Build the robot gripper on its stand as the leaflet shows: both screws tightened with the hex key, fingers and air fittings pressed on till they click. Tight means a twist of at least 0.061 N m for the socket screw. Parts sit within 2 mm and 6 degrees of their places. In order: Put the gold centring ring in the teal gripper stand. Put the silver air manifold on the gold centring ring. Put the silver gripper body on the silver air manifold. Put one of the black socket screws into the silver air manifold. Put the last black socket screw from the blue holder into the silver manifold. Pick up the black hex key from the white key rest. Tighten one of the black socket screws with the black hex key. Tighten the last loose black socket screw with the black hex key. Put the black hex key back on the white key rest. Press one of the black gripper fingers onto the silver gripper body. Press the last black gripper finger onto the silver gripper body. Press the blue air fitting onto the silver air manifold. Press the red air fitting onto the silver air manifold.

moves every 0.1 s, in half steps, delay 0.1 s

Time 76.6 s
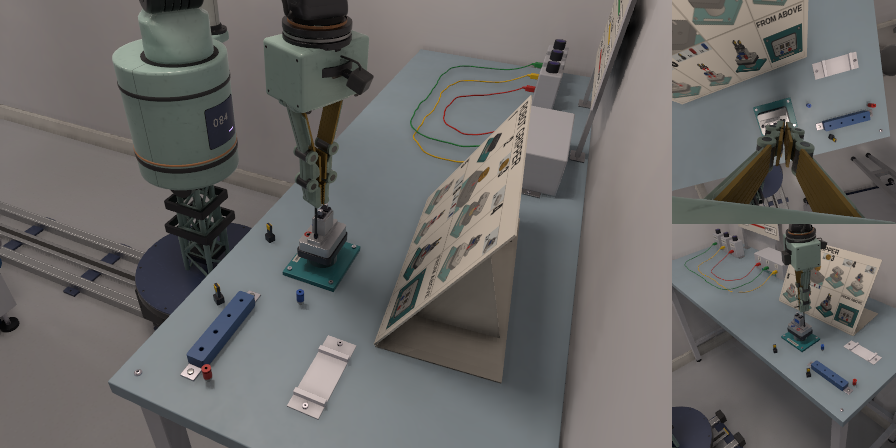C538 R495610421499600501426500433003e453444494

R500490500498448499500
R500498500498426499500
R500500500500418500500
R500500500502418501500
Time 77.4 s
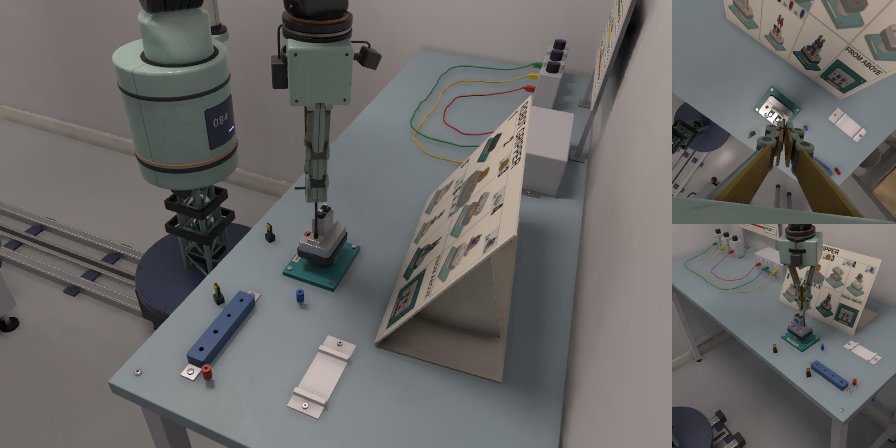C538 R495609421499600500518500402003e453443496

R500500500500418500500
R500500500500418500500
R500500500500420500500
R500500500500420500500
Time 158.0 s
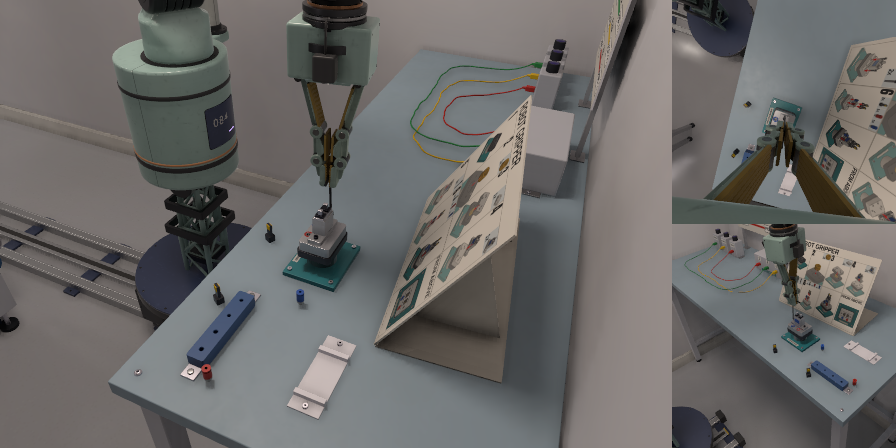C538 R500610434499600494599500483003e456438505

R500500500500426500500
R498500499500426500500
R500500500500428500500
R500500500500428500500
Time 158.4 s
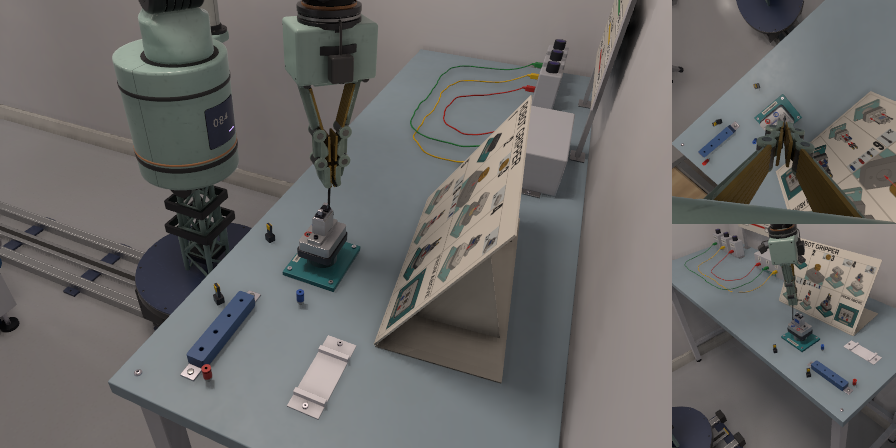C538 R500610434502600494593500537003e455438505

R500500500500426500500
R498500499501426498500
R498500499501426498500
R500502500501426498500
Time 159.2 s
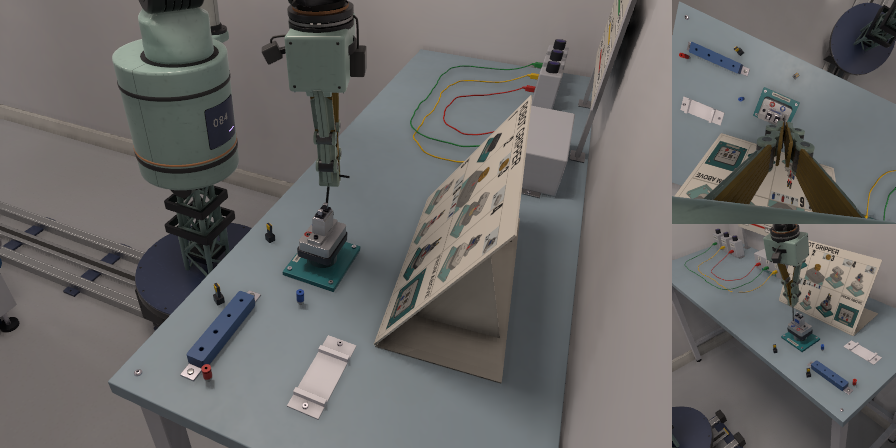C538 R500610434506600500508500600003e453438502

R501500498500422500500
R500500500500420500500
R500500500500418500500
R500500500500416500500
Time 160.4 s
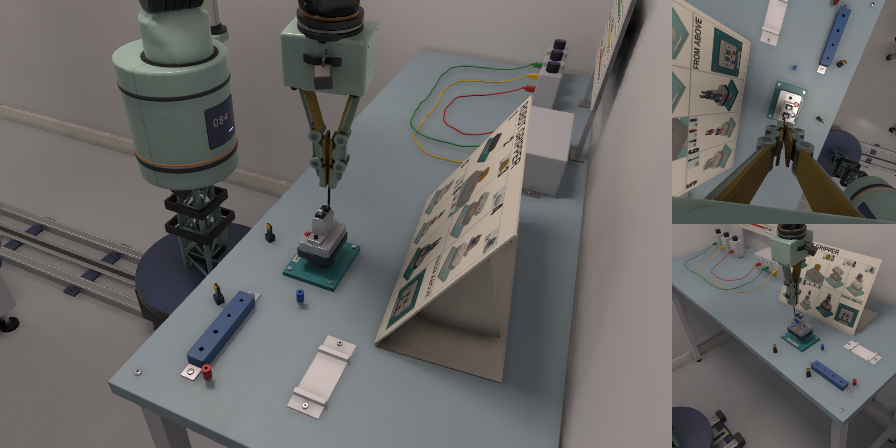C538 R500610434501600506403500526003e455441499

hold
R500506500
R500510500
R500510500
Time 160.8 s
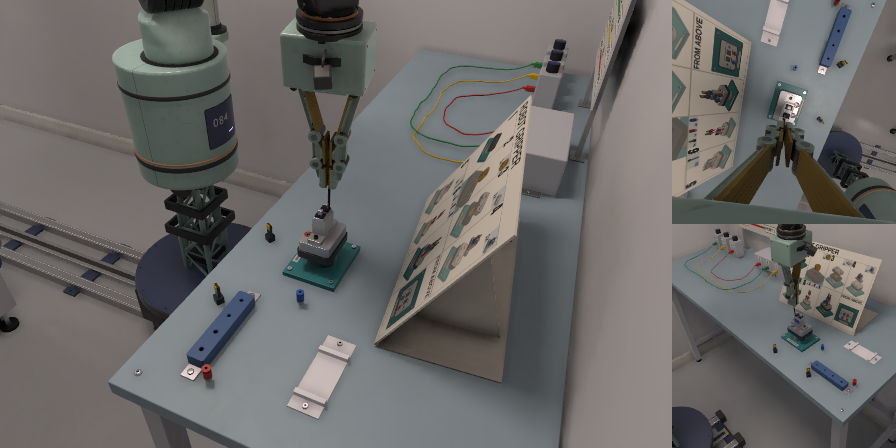C538 R500611434502600506403500526003e455441499

hold
R500504500500498500500
hold
hold
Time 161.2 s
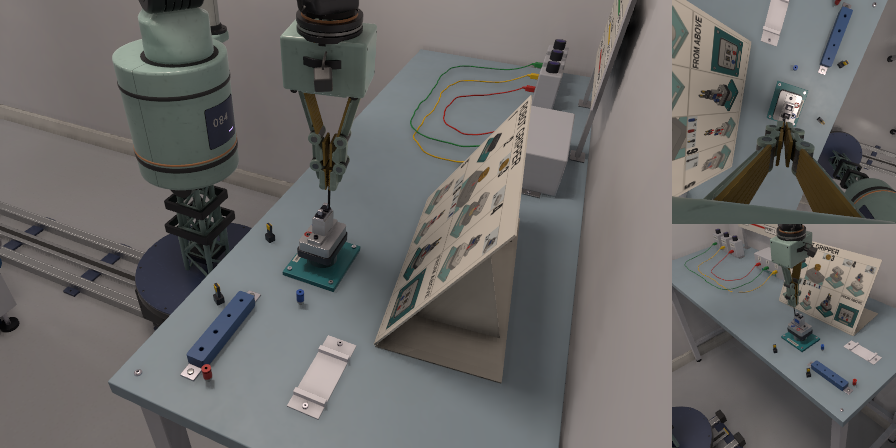C538 R500611434501600506403500525003e455442499

R499504502500536500500
R499502502499572502500
R499502502500588500500
R498502499500586500500
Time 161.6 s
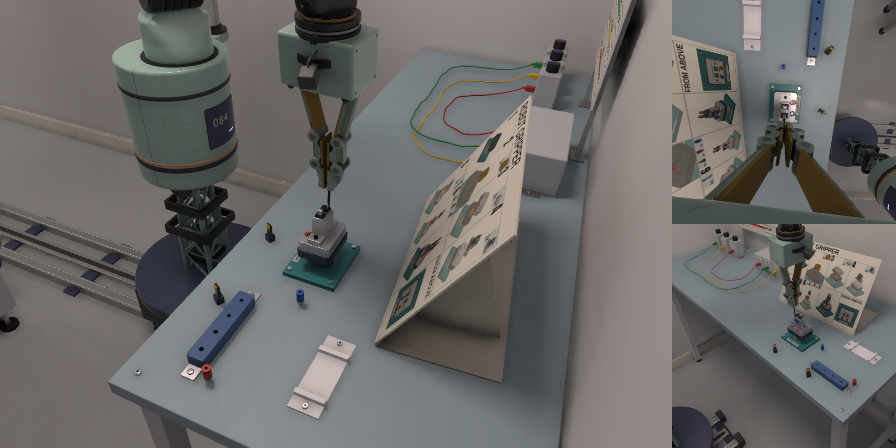C538 R500611434503600504417500555003e455441499

R498502499502584501500
R500502500502584501500
R499502502502582501500
R498502503500580500500
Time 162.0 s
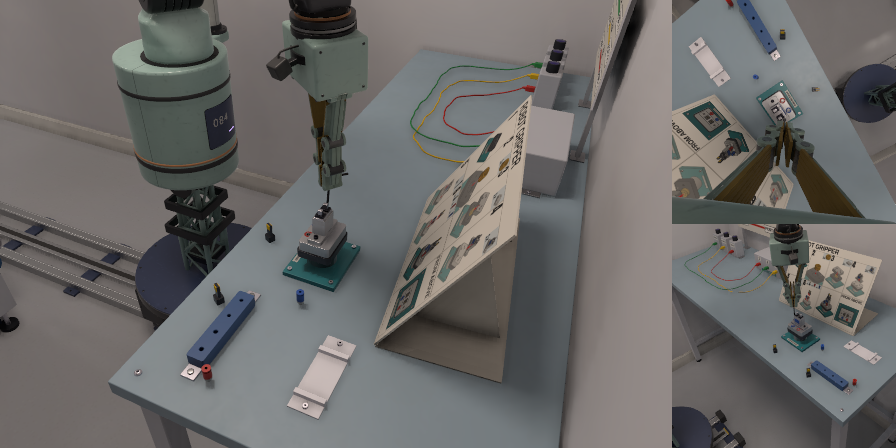C538 R500611434505600502465500594003e454440500

R499504502500580500500
R501502503502578501500
R502504501502576501500
R500504500502574501500
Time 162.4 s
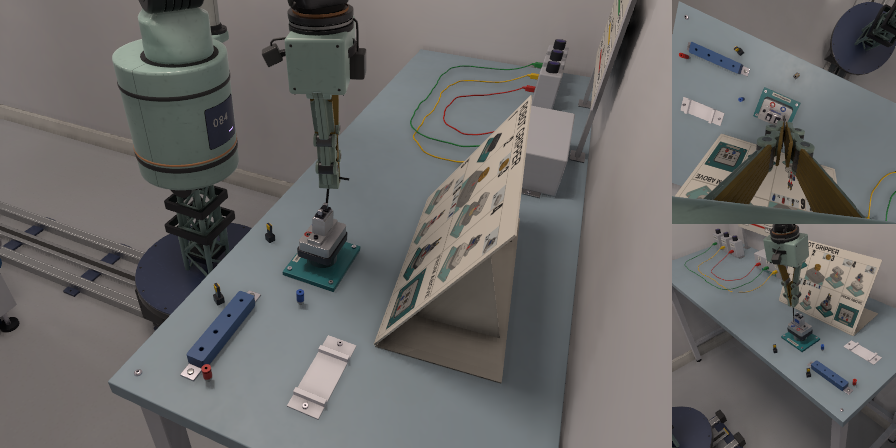C538 R500611434506600499522500597003e453439502

R499504502500574500500
R501504503500574500500
R501504503502574501500
R502504501502574501500
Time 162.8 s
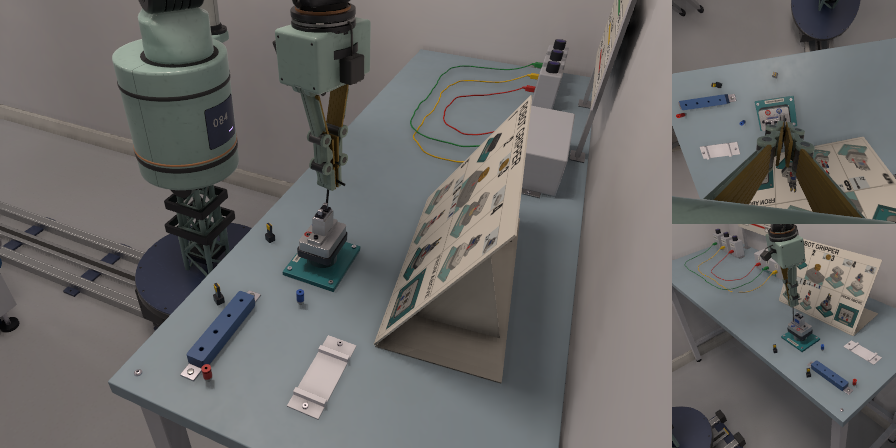C538 R500611434504600495570500571003e454438503

R502504501503574499500
R501504503501574498500
R502504501500574500500
R502504501500574500500
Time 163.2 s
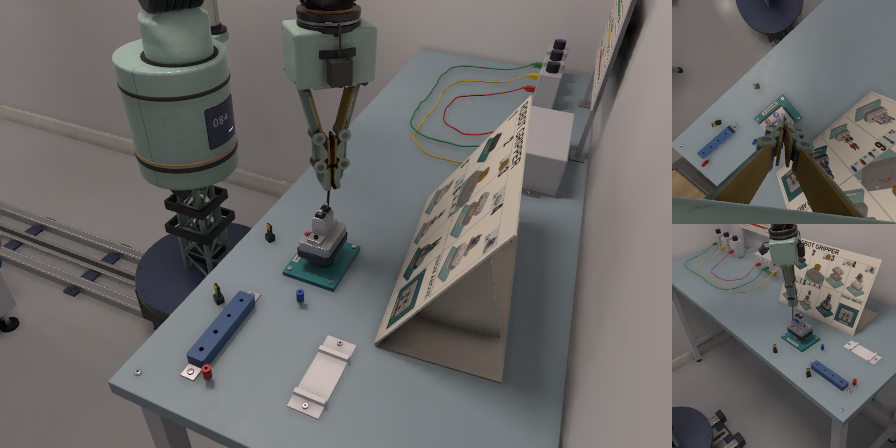C538 R500611434502600495597500524003e455438504

R502504501500576500500
R500504500501576498500
R502504501501578498500
R502504501500578500500
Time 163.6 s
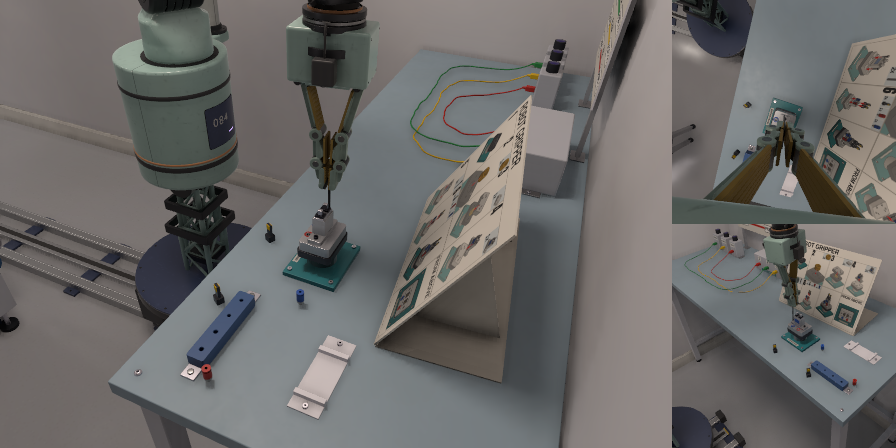C538 R500611434498600495595500468003e457439504

R503504499500578500500
R503504499498580499500
R503504499499582497500
R503504499498582499500
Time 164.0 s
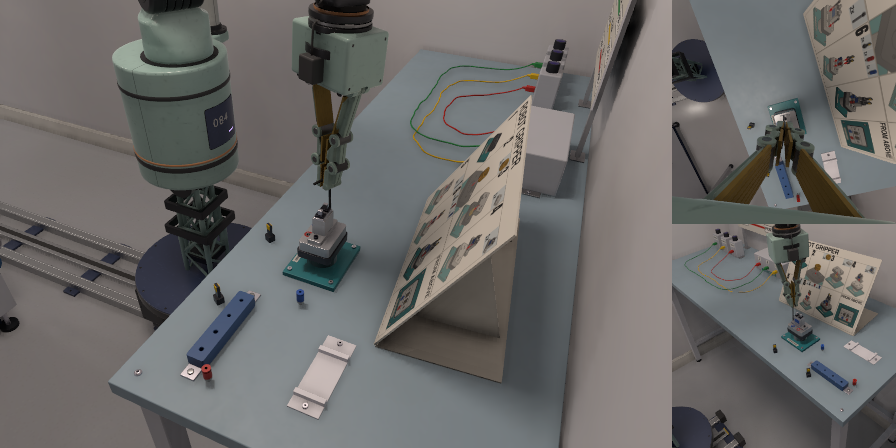C538 R500611434495600497561501421003e458440503

R504504498498582499500
R504504498498584499500
R502504497498586499500
R502504497497586498500
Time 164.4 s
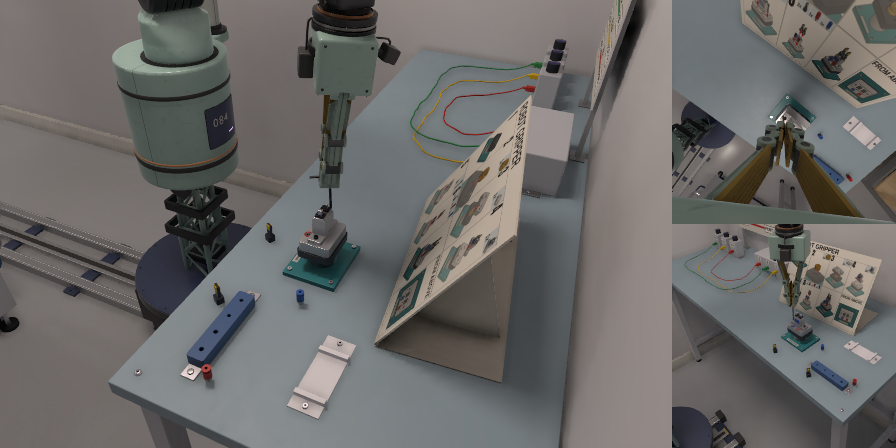C538 R500611434493600500503501400003e459441502

R502504497497586498500
R502504497497590498500
R502504497498584499500
R500504496498562499500
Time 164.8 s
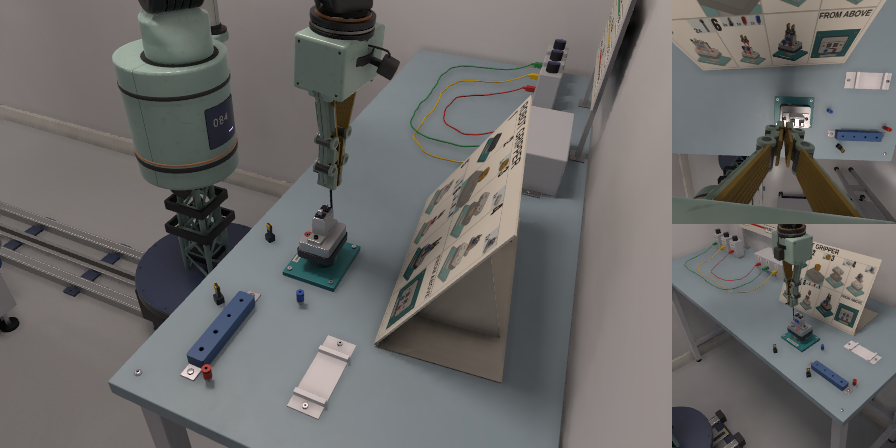C538 R500611434495600504443501418003e459442500

R498502496497536501500
R499496497497510501500
R500490500497486501500
R500490500497452501500
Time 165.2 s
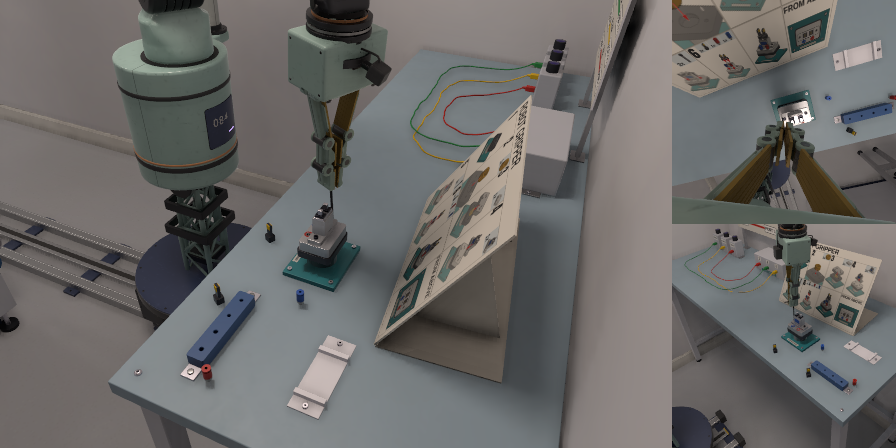C538 R500610434497600505427501432003e458442499

R498494499497424501500
R498500499496412502500
R499500497498410503500
R498500499498410503500
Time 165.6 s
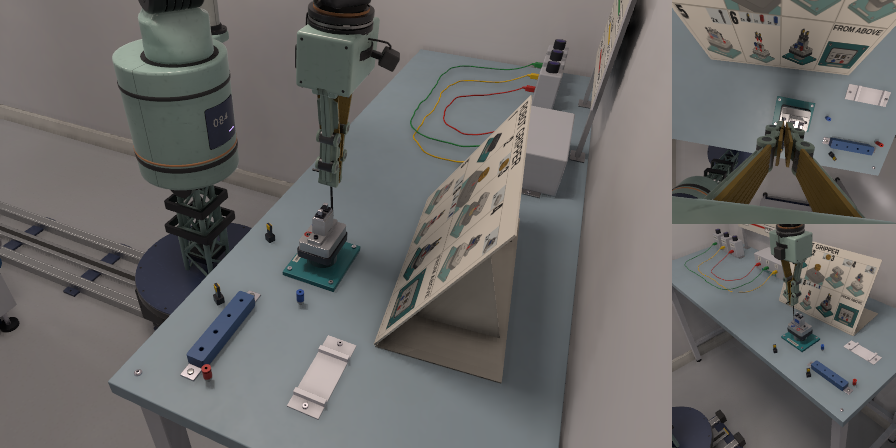C538 R500610434496600502471500404003e458441501

R498500499499410502500
R498500499497412501500
R499500497497414501500
R500500500499414502500
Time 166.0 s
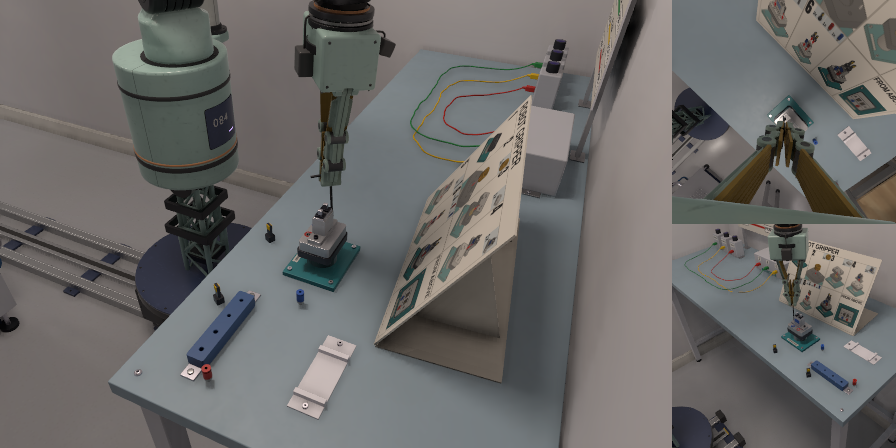C538 R500610434496600498534500406003e458440503

R501500498499416502500
R501500498499418502500
R498498499500418500500
R497498501498420499500
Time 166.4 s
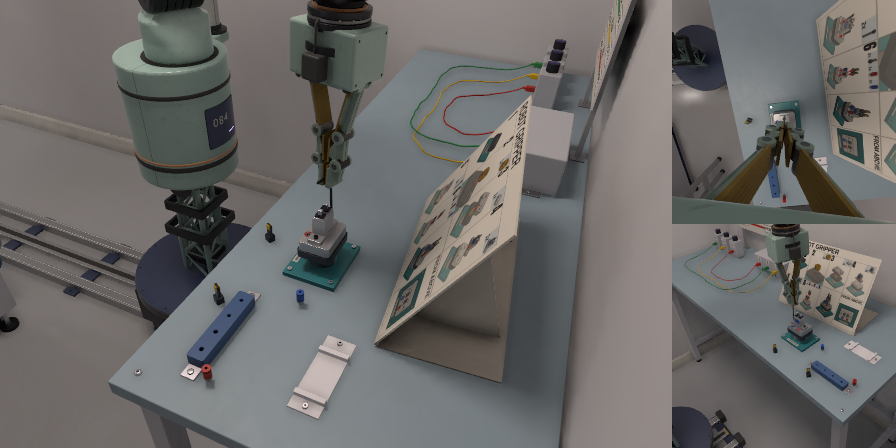C538 R500610434497600496582500443003e457439504

R500500500498422499500
R500500500500424500500
R500500500500424500500
R498500499500426500500
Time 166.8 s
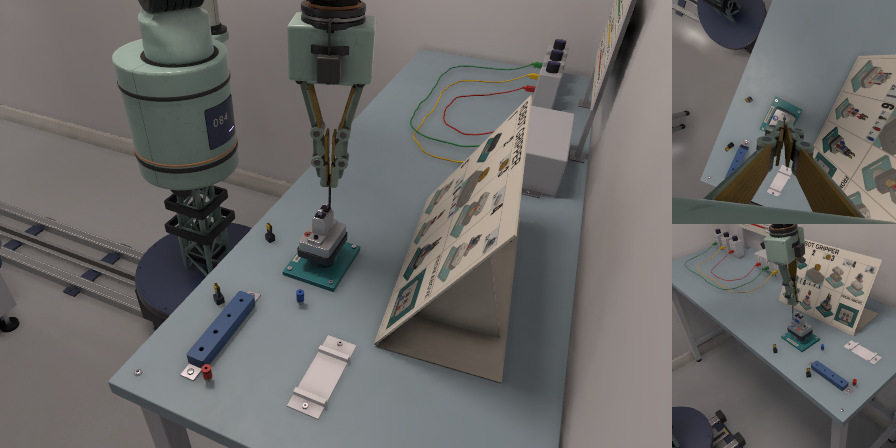C538 R500610434500600495600500497003e456438505

R498500499500426500500
R500502500500426500500
R500502500500426500500
R500500500500428500500
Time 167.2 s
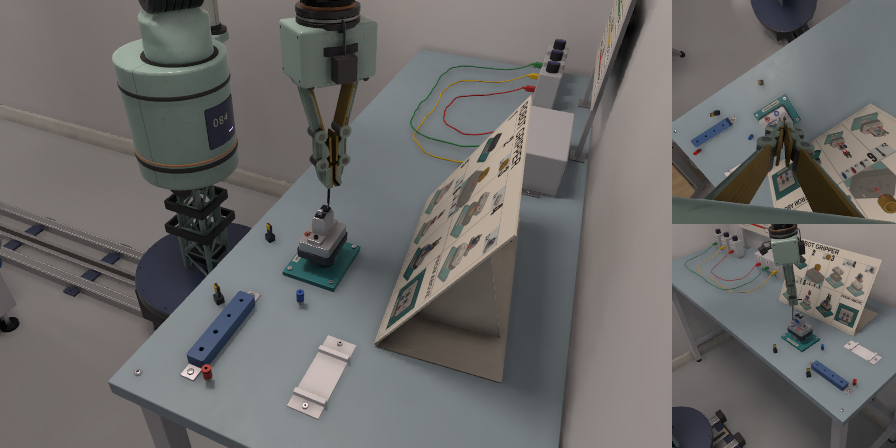C538 R500610434503600495587500550003e455438504

R500500500500428500500
R500500500500426500500
R500500500500424500500
R500500500501424498500
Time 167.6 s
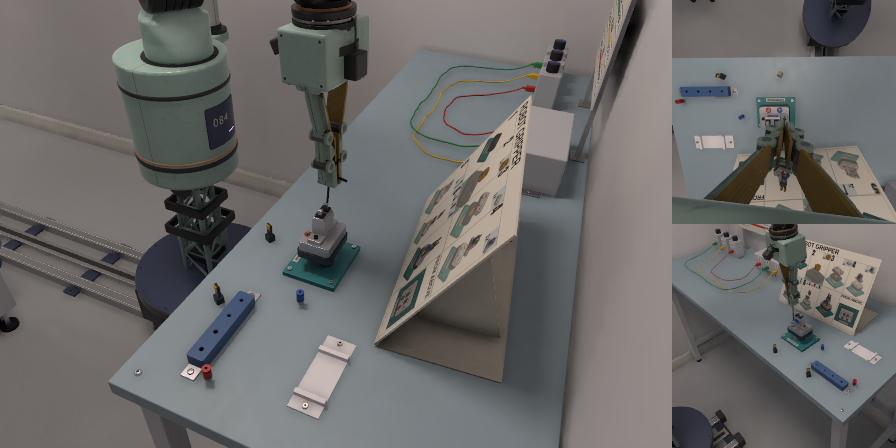C538 R500610434505600497548500588003e454438504

R500500500501424498500
R498500499500424500500
R499500497500422500500
R500500500500436500500
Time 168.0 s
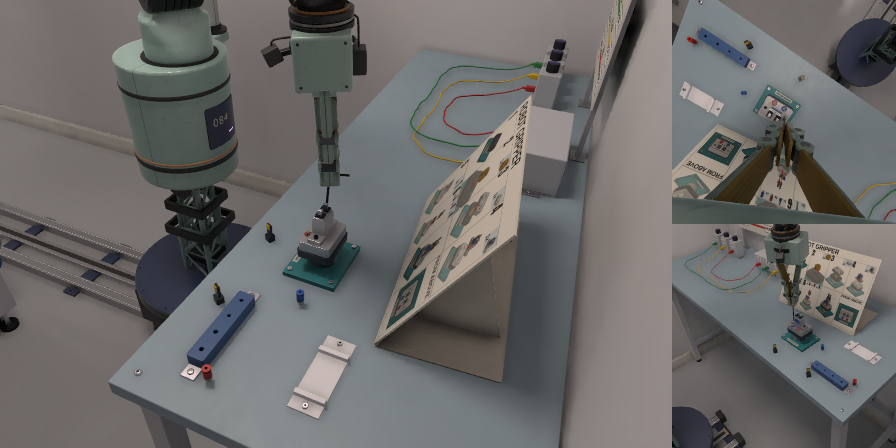C538 R500610434506600501493500600003e453439502

R500500500500466500500
hold
R500500500
R500500500500500500500
hold
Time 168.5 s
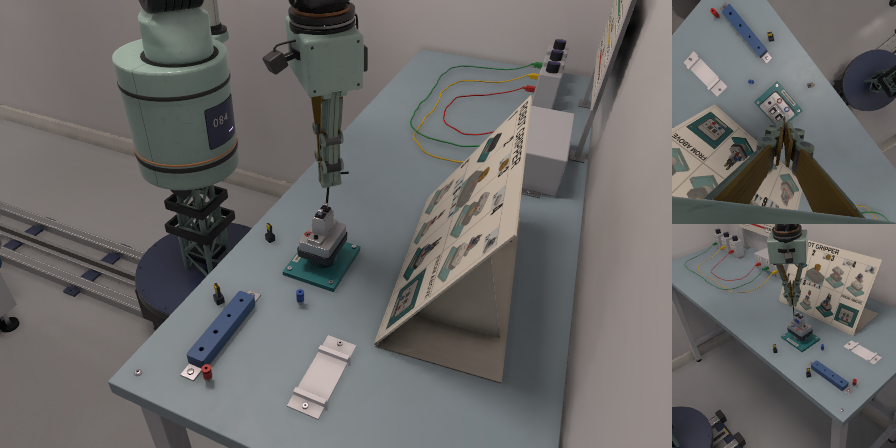C538 R500610434505600502471500596003e453439501

R500502500
R500508500
R500510500
hold
R500504500
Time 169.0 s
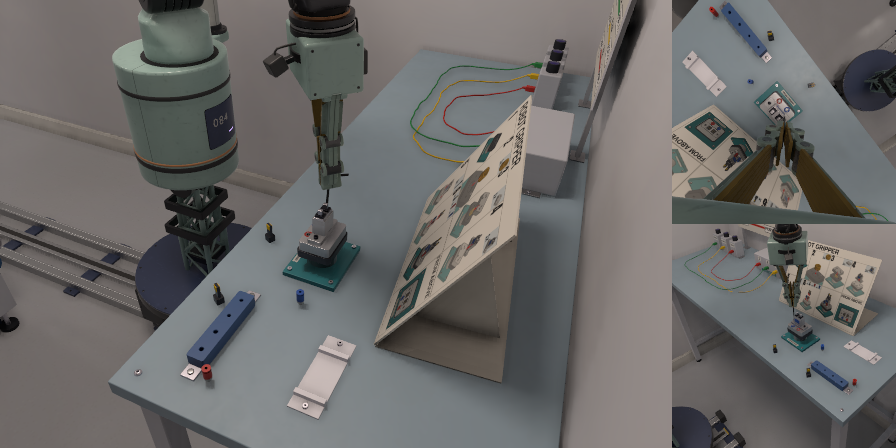C538 R500611434505600502471500596003e454440501

hold
hold
R500504500500532500500
R500502500500564500500
R499502502500578500500
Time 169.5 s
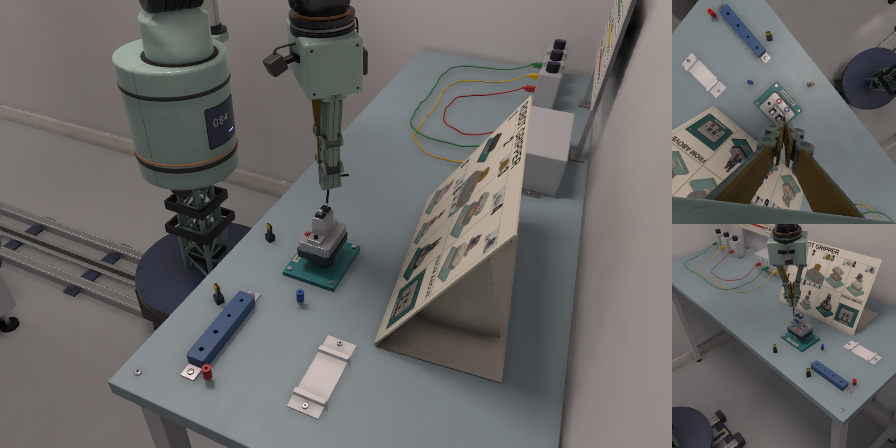C538 R500611434505600501479500598003e454440501

R499502502500578500500
R500502500500576500500
R502502501502576501500
R502502501502576501500
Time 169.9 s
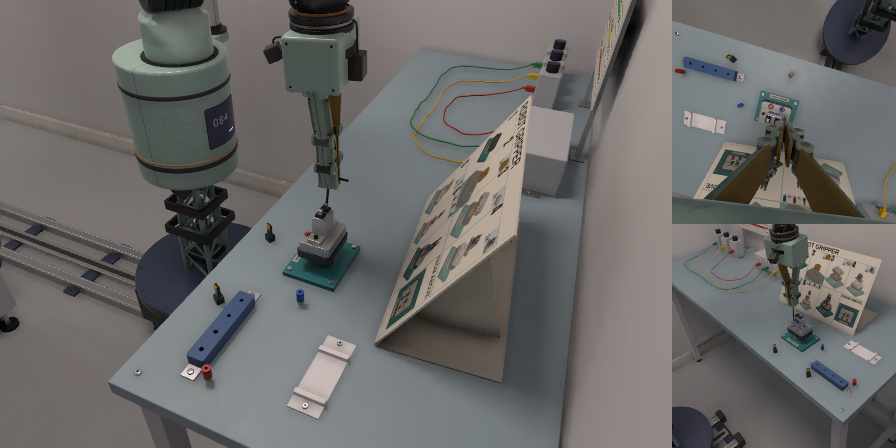C538 R500611434505600498535500594003e453439502

R502502501500576500500
R501502503500576500500
R501502503500574500500
R500504500500574500500
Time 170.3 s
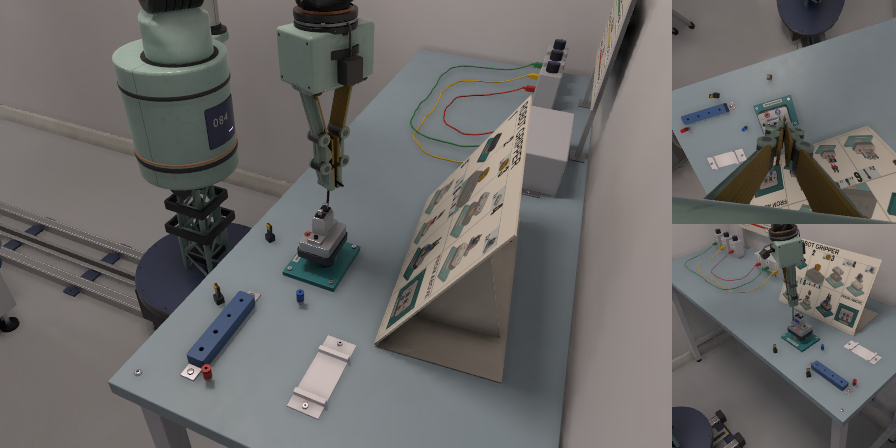C538 R500611434503600495580500560003e455438504

R500504500500572500500
R500504500501574498500
R502504501501576498500
R502504501500576500500
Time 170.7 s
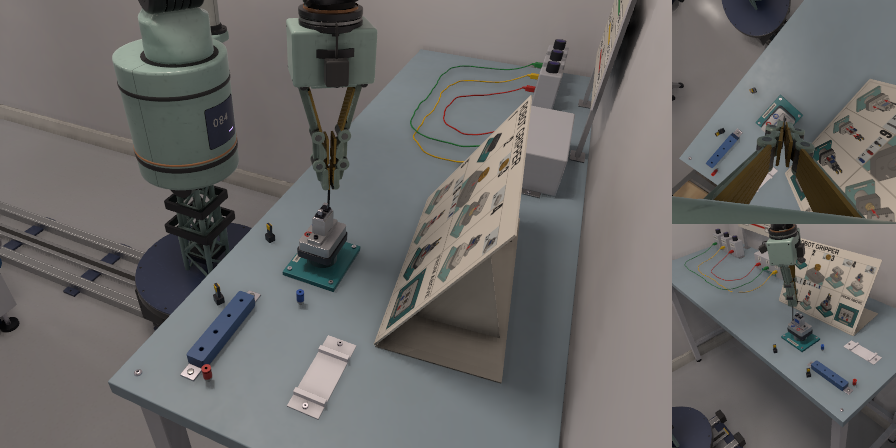C538 R500611434501600494600500510003e456438504

R503504499500576500500
R501504498500578500500
R501504498501578498500
R503504499499578497500
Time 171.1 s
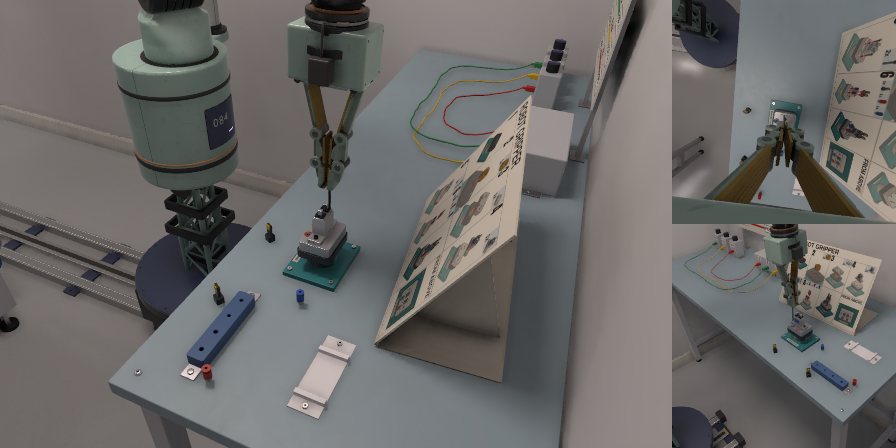C538 R500611434497600495589500454003e458439504

R503504499498580499500
R503504499498582499500
R503504499498582499500
R502504497499584497500
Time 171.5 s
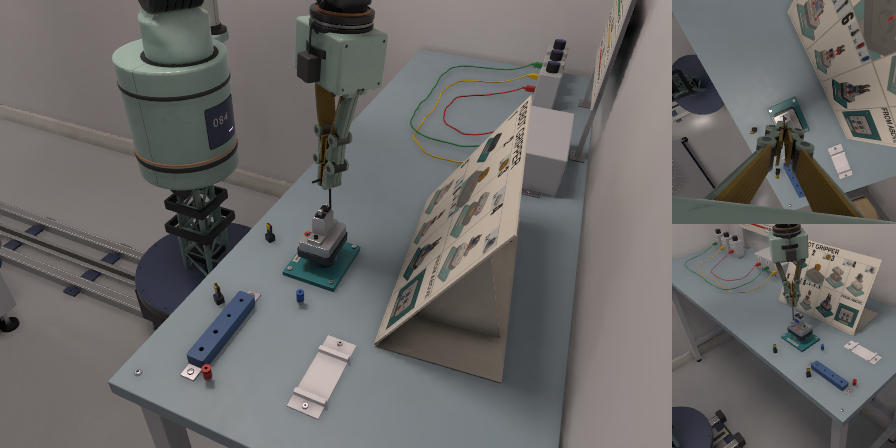C538 R500611434494600498548501412003e459440503

R502504497499586497500
R502504497498586499500
R502504497497588501500
R502504497496590500500
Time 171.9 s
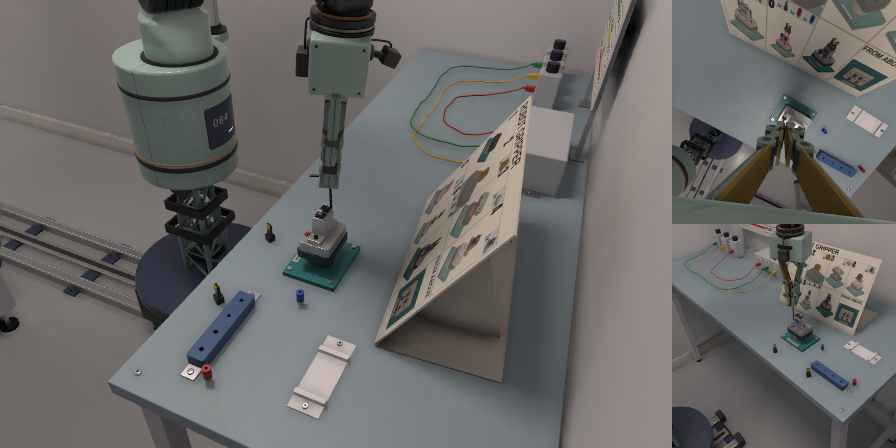C538 R500611434494600502488501401003e459442501

R500504496497590498500
R500504496497576498500
R499504494499552497500
R498500496498524499500
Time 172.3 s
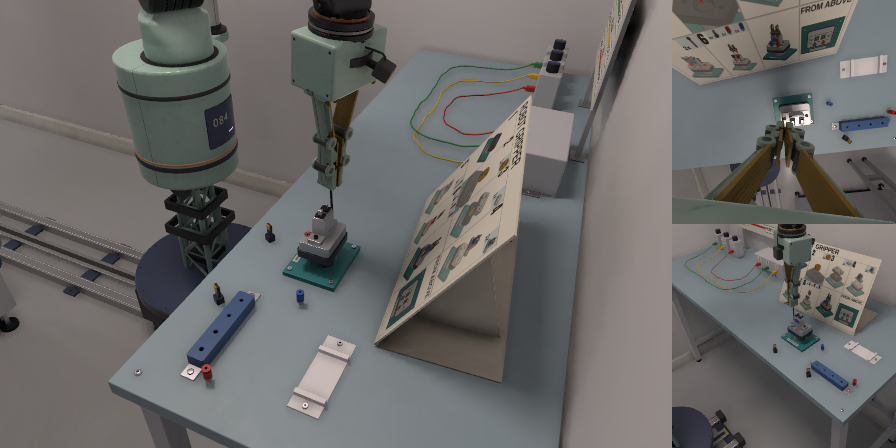C538 R500611434496600505432501427003e458442499

R499492497497502501500
R501490498496474502500
R500492500496440502500
R498498499498416503500
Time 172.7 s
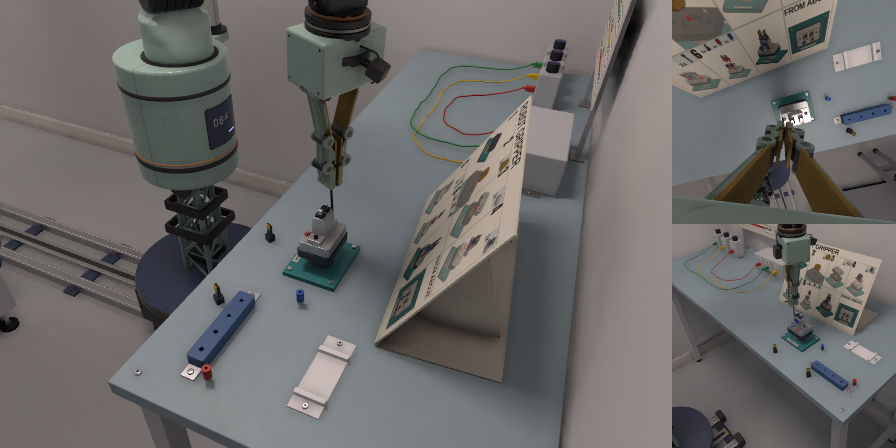C538 R500610434497600504429501430003e457442500

R498500499498410503500
R499500497499410502500
R498500499499410502500
R498500499499410502500
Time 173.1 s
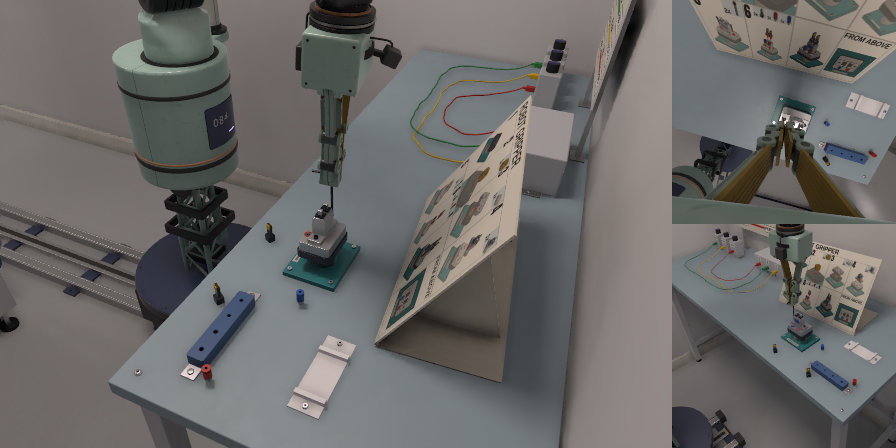C538 R501610434495600501483501401003e458441502

R498500499497410501500
R498500499497412501500
R498500499497414501500
R499500497499416502500
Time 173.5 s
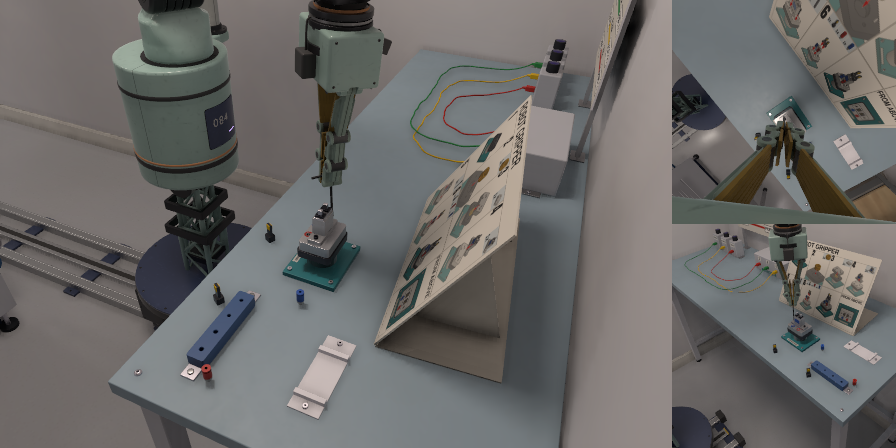C538 R500610434496600498546500411003e458440503

R499500497499418502500
R500500500499420502500
R500500500498424499500
R500500500500450500500
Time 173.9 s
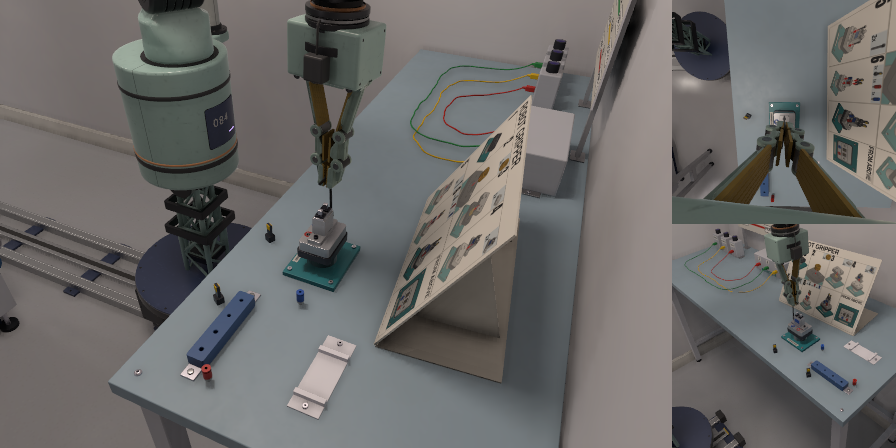C538 R500610434498600495589500454003e457439504

R498500499500480500500
hold
hold
R501506498
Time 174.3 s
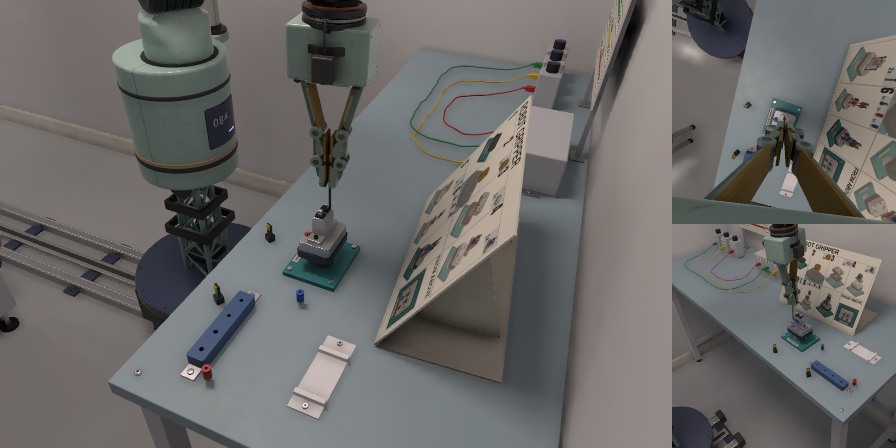C538 R500610434499600495597500475003e456438505

R503510499
R500510500
hold
R500504500
